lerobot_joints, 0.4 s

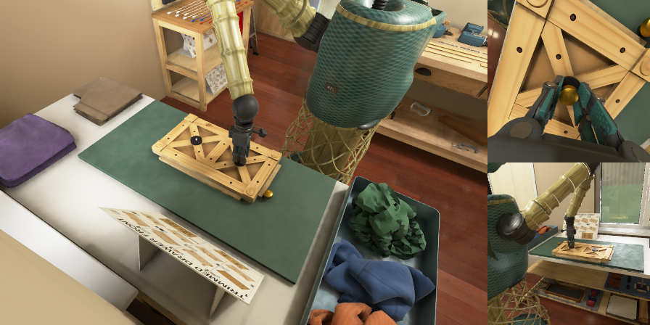R joints 130 21 32 121 -68 -40 -46, 612 -96 86, 1 1 -100, 90 44 1, 29. Torso joints 613. Base. Camera 1118 338 825, -50 -41 -76, -69 72 7
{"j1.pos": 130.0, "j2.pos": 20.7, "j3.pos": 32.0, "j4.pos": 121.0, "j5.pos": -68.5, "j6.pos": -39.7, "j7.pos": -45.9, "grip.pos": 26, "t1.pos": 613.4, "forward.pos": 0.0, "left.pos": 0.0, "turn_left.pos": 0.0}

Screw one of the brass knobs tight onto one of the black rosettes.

{"j1.pos": 134.4, "j2.pos": 12.6, "j3.pos": 24.7, "j4.pos": 120.7, "j5.pos": -56.8, "j6.pos": -31.5, "j7.pos": -2.8, "grip.pos": 1, "t1.pos": 613.5, "forward.pos": 0.0, "left.pos": 0.0, "turn_left.pos": 0.0}
